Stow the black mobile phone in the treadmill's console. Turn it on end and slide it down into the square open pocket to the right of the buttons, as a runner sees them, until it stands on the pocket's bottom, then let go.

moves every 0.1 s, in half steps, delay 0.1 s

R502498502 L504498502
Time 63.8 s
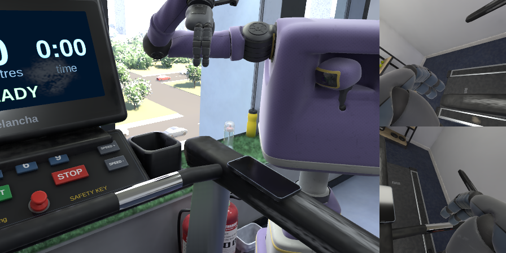C520 R507525435500600500485500401083t517489604i526592607m507592607e475525507 L593510384500600500514500599083t517511604i526408607m507408607e667492422

hold
R504500500500502498500
R507504493502504496500 L502498504
R511510487503504492500
R512516479505506489500e503508474
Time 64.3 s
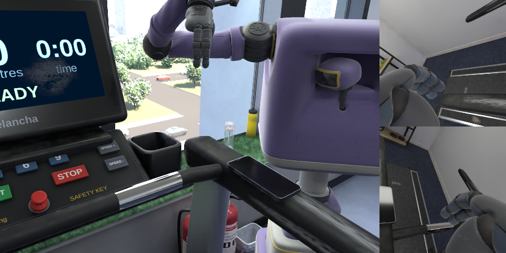C520 R508525434502600500483500401083t517489604i526592607m507592607e475526506 L593510384500600500514500599083t517511604i526408607m507408607e667492422

R515524472507510487500e503512472
R521526468509510487500e506516459
R526530463511512487500e509514451
R532534458512514485500e511516449
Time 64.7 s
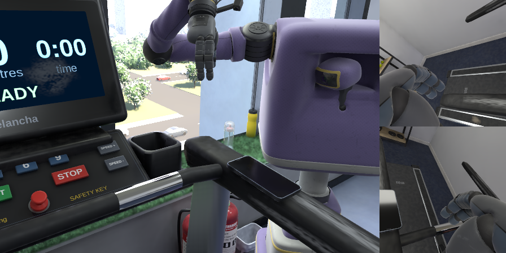C520 R511531428511599505478508403083t517489604i526592607m507592607e476529500 L593510384500600500514500599083t517511604i526408607m507408607e666492422

R538538456513514487500e514516444
R543542453515516488500e516512442
R547544451515518492500e521508435
R553544450516518496500e527506429
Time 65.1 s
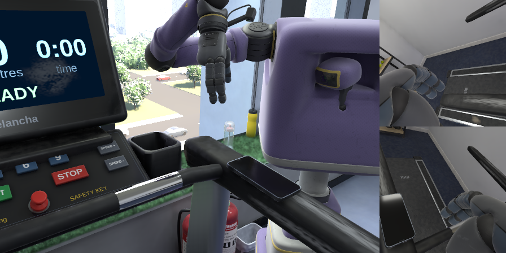C520 R520541417524596515467522408083t517489604i526592607m507592607e481532484 L593511384500600500514499599083t517511604i526408607m507408607e667492422

R555544452514518501500e529500433
R558542456515518504500e533494432
R556542460513518509500e537492432
R554540460509520513500e539486435
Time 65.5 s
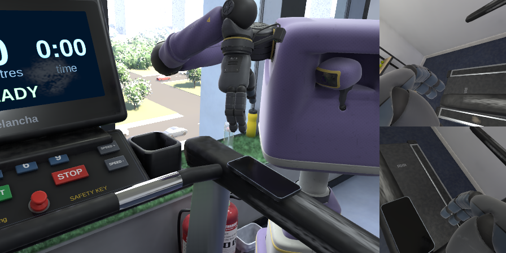C520 R530550408526594522456532416083t517489604i526592607m507592607e486531473 L593510384500600500514500599083t517511604i526408607m507408607e667492422

R548536463508520515500e542480439
R545532467504520520500e546478441
R537530472500518522500e545478447
R531524473499518524500e543474453
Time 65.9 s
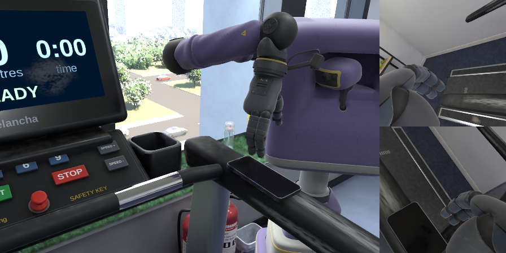C520 R541559399518595525441531426083t517489604i526592607m507592607e495527460 L593510384500600500514499599083t517511604i526408607m507408607e666492422

R524520475497516524500e544472457
R518514478492516523500e539474466
R512508481492514521500e537476470
R508504481492512521500e537478472
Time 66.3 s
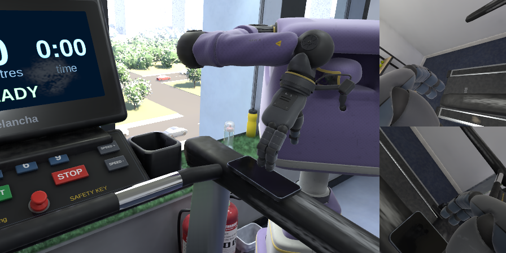C520 R545564393504598521427517434083t517489604i526592607m507592607e504522451 L593510384500600501514499599083t517511604i526408607m507408607e666492423

R506502485492510519500e528482481
R505500489492508515500e523486486
R501498492493506511500e519490488
R502498496495502507500e511494493
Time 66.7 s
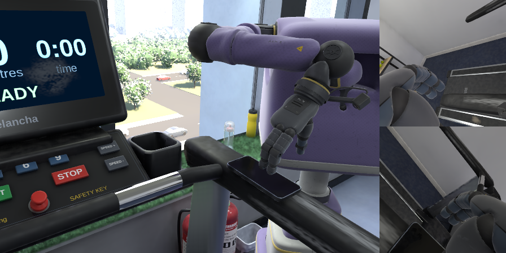C520 R546565389492599515421502439083t517489604i526592607m507592607e511517447 L593510384500600500514500599083t517511604i526408607m507408607e666492423

R502496498498500504500
R502496502
hold
hold
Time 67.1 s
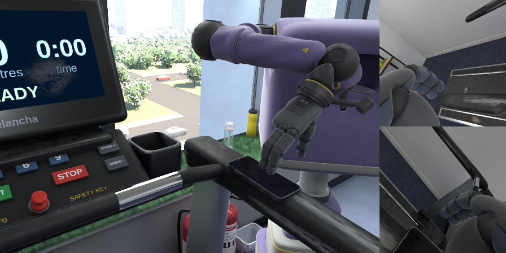C520 R546565388488598513420498440083t517489604i526592607m507592607e512516446 L593510384500600501514499599083t517511604i526408607m507408607e666492423

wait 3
R502496504
hold
R502496504
hold
hold
R502510504e504498498
R502526504e502494500
